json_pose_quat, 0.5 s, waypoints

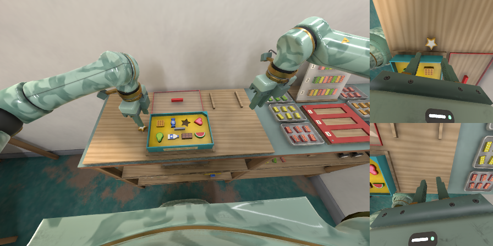R 452 -293 146, 0 0 -100, 25 -97 0, 25. L 460 140 95, 0 0 -100, 98 -20 0, 51. Base. Camera 159 -5 487, 56 -4 -83, -7 -100 0
{"right": {"position": [0.452, -0.293, 0.146], "rotation": [0.000, -0.992, -0.125, -0.001], "gripper": 0.025}, "left": {"position": [0.460, 0.140, 0.095], "rotation": [0.001, 0.776, 0.631, 0.002], "gripper": 0.051}, "base": [0.000, 0.000, 0.000]}

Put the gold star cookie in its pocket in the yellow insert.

{"left": {"position": [0.462, 0.161, 0.061], "rotation": [-0.002, 0.798, 0.603, 0.002]}}
